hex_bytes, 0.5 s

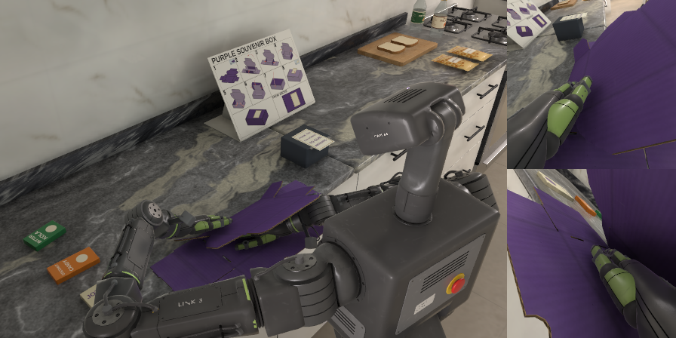R -1 895 900, -37 93 2, -93 -37 4, 29, tips 55 104 74, 27 143 97, 4 153 102, -18 145 97, -40 123 86. L -100 830 843, 43 90 -13, -40 6 -91, 26, tips 55 -104 74, 27 -140 101, 5 -150 105, -18 -145 97, -39 -123 85. Base. Camera 1759, 0 57 82, 100 0 0

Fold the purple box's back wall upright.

800800800800800800D968008008008008008008008008008008008008008008008157515F58D49B1708CA780080080080180680A7EF7B57B28008008008008008007FC7FF800
